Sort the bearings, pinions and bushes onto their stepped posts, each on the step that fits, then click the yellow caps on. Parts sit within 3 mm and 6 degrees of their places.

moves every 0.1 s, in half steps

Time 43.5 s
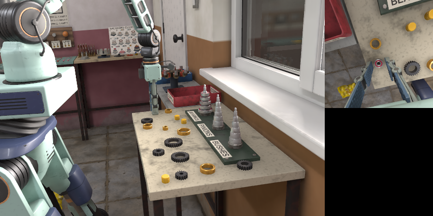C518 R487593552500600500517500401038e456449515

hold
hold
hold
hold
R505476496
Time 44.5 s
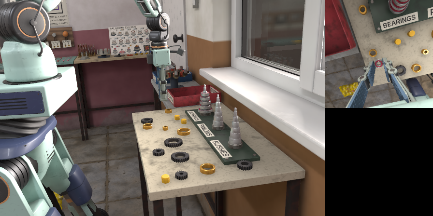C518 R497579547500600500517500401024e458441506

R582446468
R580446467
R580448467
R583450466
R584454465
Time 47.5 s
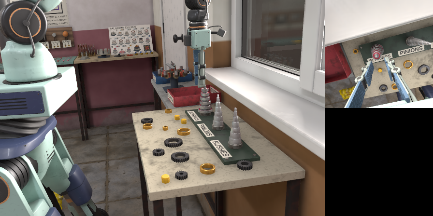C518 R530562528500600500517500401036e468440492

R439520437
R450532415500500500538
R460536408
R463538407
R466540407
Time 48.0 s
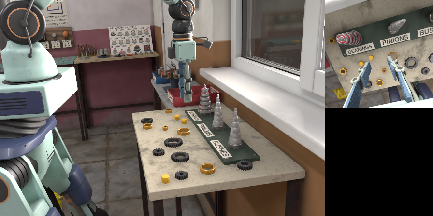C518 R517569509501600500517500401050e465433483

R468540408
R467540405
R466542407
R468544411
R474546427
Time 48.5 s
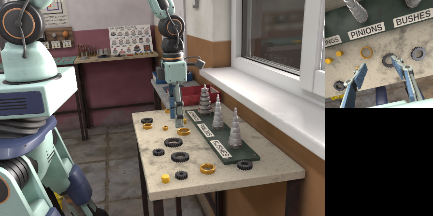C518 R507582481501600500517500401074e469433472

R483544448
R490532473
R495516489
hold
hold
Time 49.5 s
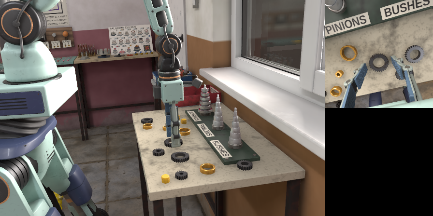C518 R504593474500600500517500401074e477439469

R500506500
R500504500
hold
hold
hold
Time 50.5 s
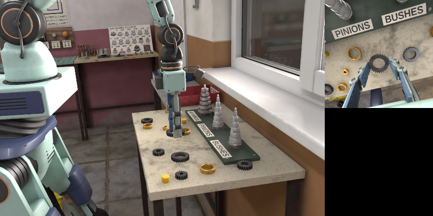C518 R507583475501600500517500401056e471434469

R561416531
R566420535
R572426537
R575432539
R580448543e516516522
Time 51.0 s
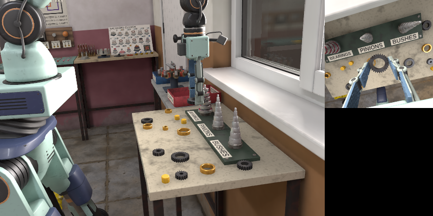C518 R524563484500600500517500401056e466430470

R583466545
R571490538
R553506526
R528508513
hold
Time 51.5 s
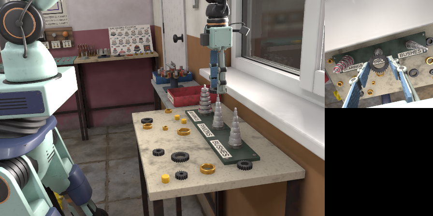C518 R542559493499600500517500401056e473438475

hold
hold
R500522500
R500548500
R500576500
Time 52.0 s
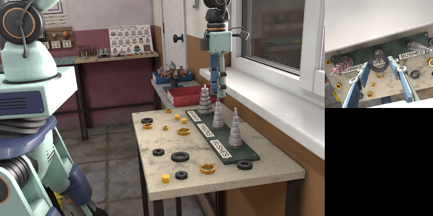C518 R542564493500600500517500401056e475440476

R500588500
R500582500
R500566500
R500544500
R500528500
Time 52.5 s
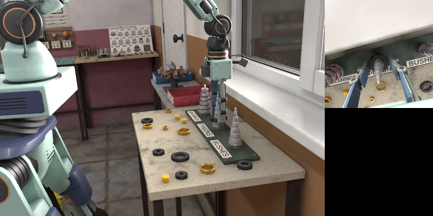C518 R543584493500600500517500401056e483450478

R500518500
R500518500
hold
R500502500
hold
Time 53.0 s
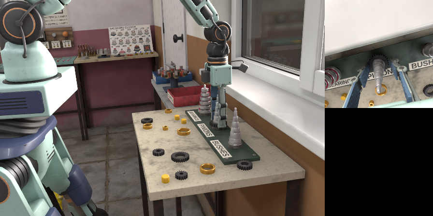C518 R543587493500600500517500401056e485452478

hold
R500500500500500500511
hold
hold
hold
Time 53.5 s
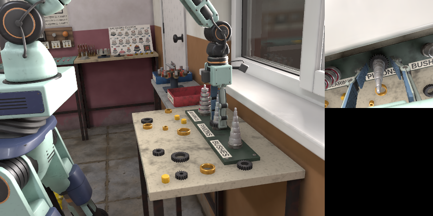C518 R543587493500600500517500401067e485452478

R496490499
R490470497
R471464492
R447476484
R436492466
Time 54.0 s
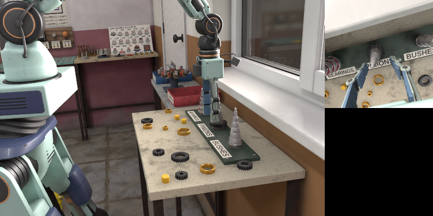C518 R536581492501600500517500401067e480445477

R434500441
R439506420
R445508412
R452506409
R453506407
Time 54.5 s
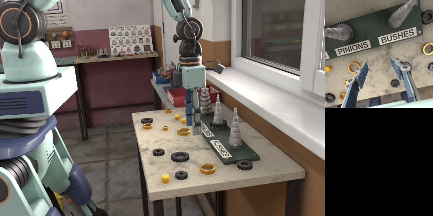C518 R520582471501600500517500401067e475437465

R453510407
R455514411
R463520424
R474526447
R485524470
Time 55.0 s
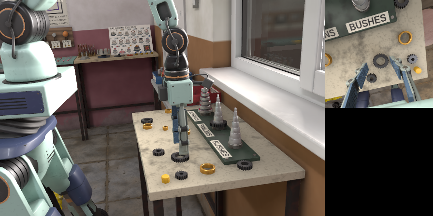C518 R508588449500600500517500401067e475436451

R494512488
hold
R500500500
hold
R500508500
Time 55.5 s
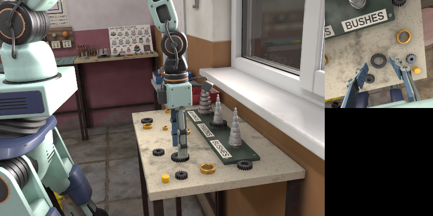C518 R508589448500600500517500401067e475437450

R500520500
R502526501
R502518501
R500508500500500500471
R498504499
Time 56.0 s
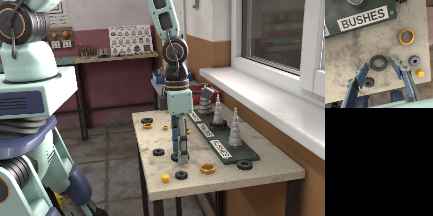C518 R508593448500600500517500401067e479440450

R500504500
hold
hold
hold
hold
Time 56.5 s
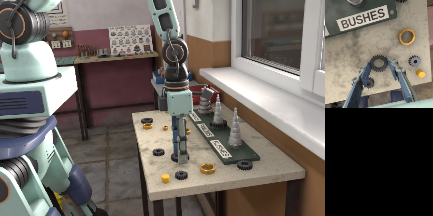C518 R508594448500600500517500401050e479441450

hold
hold
R504474505
R510448514
R524434535
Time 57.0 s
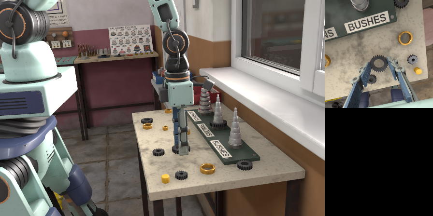C518 R509588449500600500517500401050e475437452

R540432554
R551436566
R554442573
R555446574
R557448575
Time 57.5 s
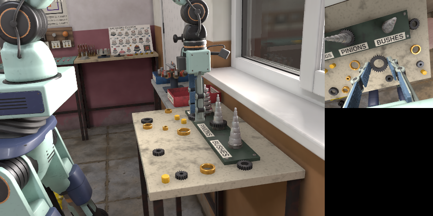C518 R524570469500600500517500401050e469431462

R557448575
R555450574
R554454576
R555464574
R546484560
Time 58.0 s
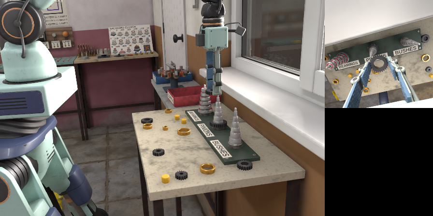C518 R538558488500600499517500401050e471434471

R531504542
R516508522
hold
hold
hold
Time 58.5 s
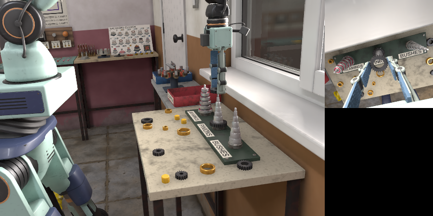C518 R543559493500600500517500401050e474437474

hold
hold
R500518500
R500540500
R500562500
R502572501
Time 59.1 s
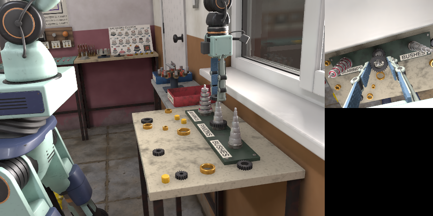C518 R543565493500600500517500401050e477441475

R500568500
R500556500
R500538500
R500526500
R500520500
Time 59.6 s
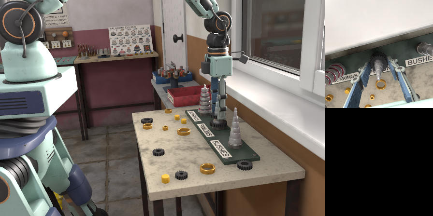C518 R543581493500600500517500401050e483449477

R500518500
R500510500
R500502500
hold
hold
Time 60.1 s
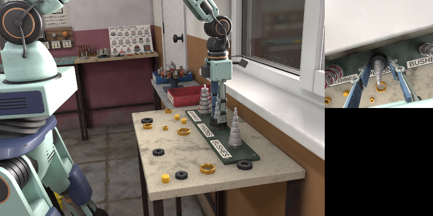C518 R543583493500600500517500401050e484450477

R500500500500500500511
hold
hold
hold
R496490499500498500500
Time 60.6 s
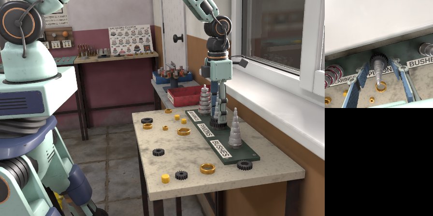C518 R543583493500600500517500402061e484450477

R490470497500496500500
R470464498500492500500
R441478497500486500500
R420494509500480500500
R410502529499478502500
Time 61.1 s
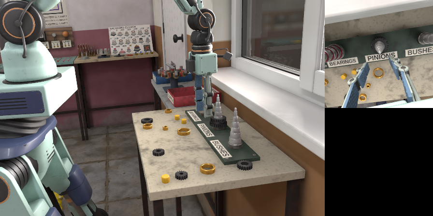C518 R528578495501600500530500404061e476441476

R409508545499480502500
R412512555500480500500
R414512559500480500500
R413512560499480502500
R413512560499480502500
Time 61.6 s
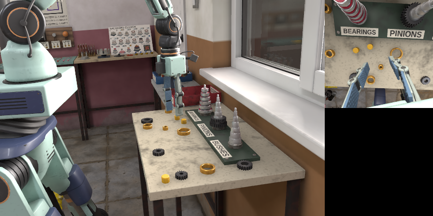C518 R504581510501600499548499412061e467435485

R414514562502480501500
R415516560502480501500
R416518558499480502500
R428524552499482502500
R450530536502488501500
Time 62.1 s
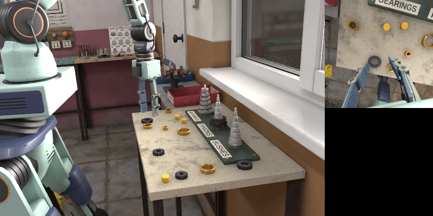C518 R483586526501600499562499422061e459436498

R474526519502492501500
R490512507
hold
hold
hold
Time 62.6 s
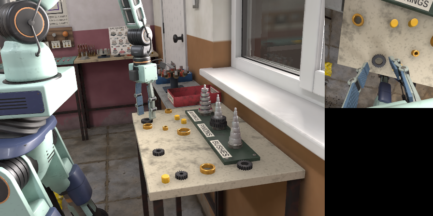C518 R481589527500600500564500423061e458438501

R501514498
R500526500
R502522501
R502512501500500500471
R500506500
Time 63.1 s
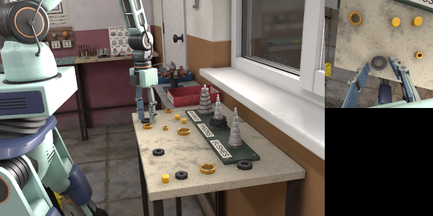C518 R481593527500600500564500423059e461441503

R500504500
hold
hold
hold
hold
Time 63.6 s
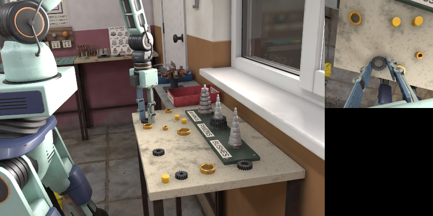C518 R481593527500600500564500423044e461441503

R506476495500504500500
R517450490500506500500
R541436477500512500500
R563436467500518500500
R579444458500520500500
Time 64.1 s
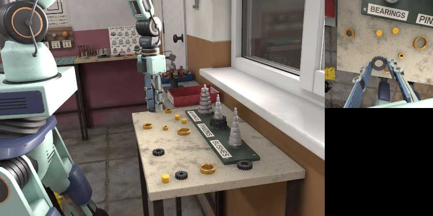C518 R491579522500600500555500417044e459434494

R584452455500520500500
R587456454500520500500
R586456456500520500500
R587456454498520499500
R586456456498520499500
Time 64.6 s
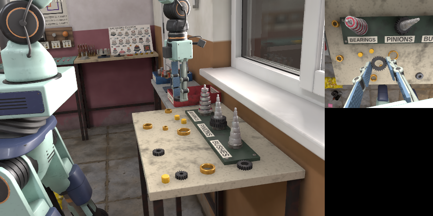C518 R512568510500600500540500408044e463431482

R587458454500522500500
R587460454500520500500
R587464454500520497500
R584470455500520497500
R568488463500514500500
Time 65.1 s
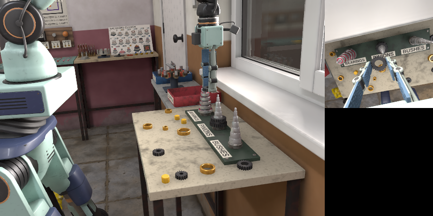C518 R538557496500600500520500402044e470434475

R547504475500510500500
R525508489
hold
hold
hold
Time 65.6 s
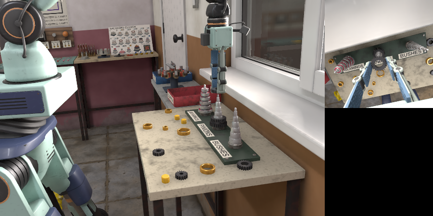C518 R543558493500600500517500401044e474438474

R500516500
R500532500
R500550500
R500556500
R500554500
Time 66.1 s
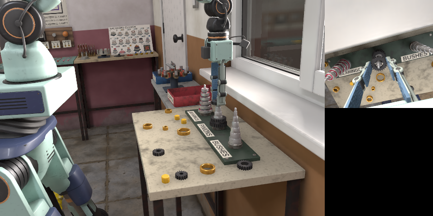C518 R543570493500600500517500401044e478442476

R500544500
R500532500
R497526500
R500520500
R500518500
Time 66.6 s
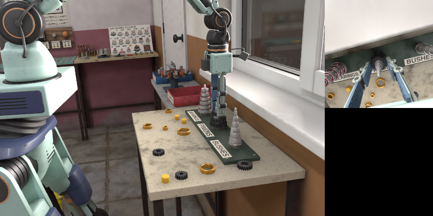C518 R543578493500600500517500401044e481447477

R500510500
hold
R500500500
hold
R500500500500500500511
hold
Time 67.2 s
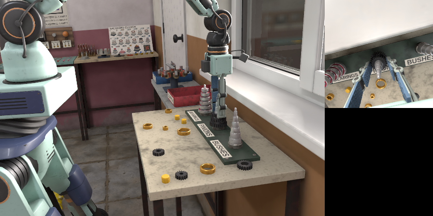C518 R543579493500600500517500401049e482448477

hold
hold
R500496500
R500478500500506500500
R500456500500512500500
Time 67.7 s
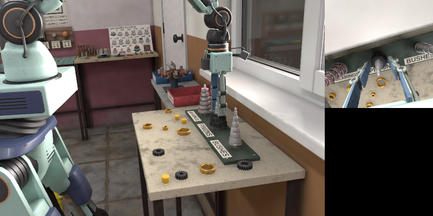C518 R543576493500600500514500401055e481446477

R500432497500522500500
R501418491500532500500
R501420481500538500500
R503434468499538502500
R507460449499538502500
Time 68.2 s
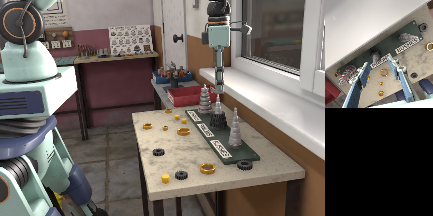C518 R543556488500600500482500402055e472436475

R510482431500538500500
R509496418502538501500
R510500411502538501500
R510502407499538502500
R510500407499538502500
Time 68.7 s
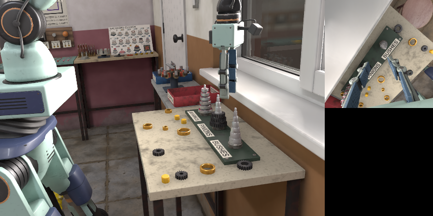C518 R546555464500600500448500415055e473435468

R510500407498538499500
R512502408498538499500
R512506408500538500500
R512516411500538500500
R510536421500538500500
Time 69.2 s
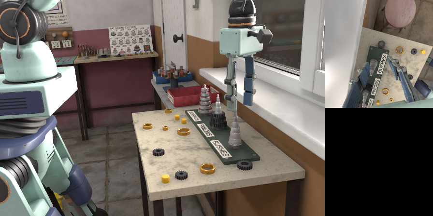C518 R549558439500600501421500439055e477438459

R508556437498536499500
R505576459498538499500
R502586480500538500500
R501590491500538500500
R501586498498536499500
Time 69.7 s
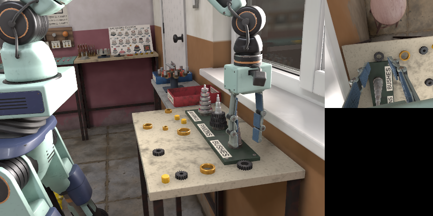C518 R549579431499600501404500471055e487451456

R499570502498528499500
R499550502498518499500
R500524500500508500500
hold
R500500500
hold
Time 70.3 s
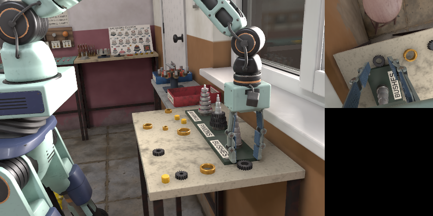C518 R549589431499600500402499483055e491458457

R500502500
R500512500
R502524501
R502522501
R500514500500500500471
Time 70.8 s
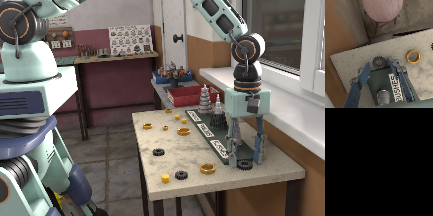C518 R550593431499600500402499482055e492461456

hold
R500504500
hold
hold
hold
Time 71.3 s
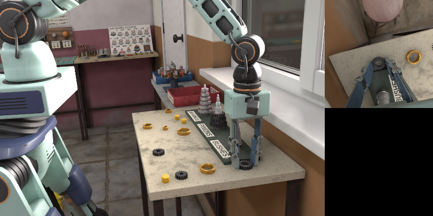C518 R549593431499600500402499482038e493461456

hold
R500484500500496500500
R500466500500490500500
R500448503500478500500
R500436507500466500500
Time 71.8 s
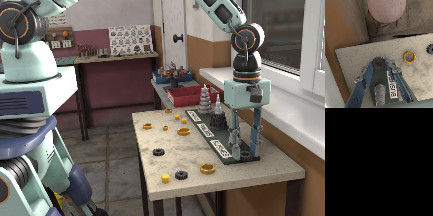C518 R550585432500600500405500470038e490456456

R499428512500462500500
R497428518500462500500
R496430527500462500500
R496434534500462500500
R495438541500462500500
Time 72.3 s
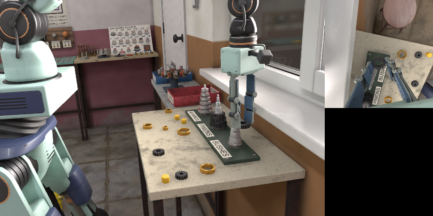C518 R549566439501600500422501438038e481443457

R495446548499462502500
R494454557499462502500
R491464565502462501500
R492474570502462501500
R492484570500464500500
